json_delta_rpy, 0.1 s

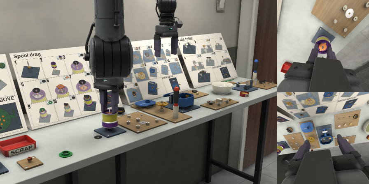R 379 -320 1033, 0 0 -100, 0 -100 0, 94. L 256 86 890, 0 0 -100, -92 -40 0, 32. Camera -637 734 1254, 72 -64 -27, -66 -75 0

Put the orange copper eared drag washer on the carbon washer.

{"left": {"grip": 0.44}}
